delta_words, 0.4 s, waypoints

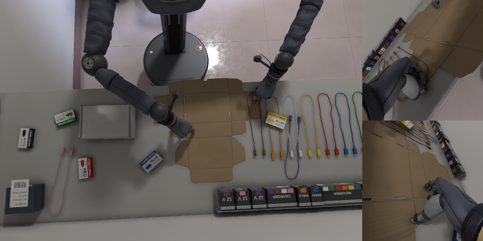R 20 959 102, 1 100 0, 87 -1 -49, 65, tips 15 -7 124, 15 101 125, 6 44 74, -10 41 66, -22 40 59. L 385 978 272, -1 100 -2, 37 2 93, 0, tips 18 -39 107, 19 -52 108, 7 -43 69, -10 -40 61, -21 -39 55. Base. Camera 1778, 1 99 14, 100 -1 0

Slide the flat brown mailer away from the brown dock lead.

R right 0t501501500i499500500m500500500r500500500l500500500 L left 1 up 15 near 1t500495498i500505497m500500497r500499497l500499498 B500500500
